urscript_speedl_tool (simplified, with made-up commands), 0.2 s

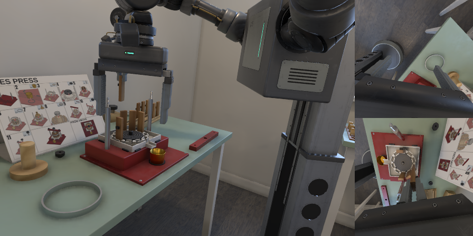R -201 119 920, 0 100 0, -96 0 27, 11. L -74 117 429, 0 100 0, -99 0 15, 110. Base. Camera 1174, 2 27 96, 100 -9 0

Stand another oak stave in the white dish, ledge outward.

right: speedl(in_tool([0.089, 0.017, 0.144, 0.01, -0.02, -0.08]), a=5)
right: rq_move(255)
left: speedl(in_tool([0.002, 0.000, 0.001, 0.00, 0.00, 0.00]), a=5)
left: rq_move(0)
set_base([0.000, 0.000, 0.00])
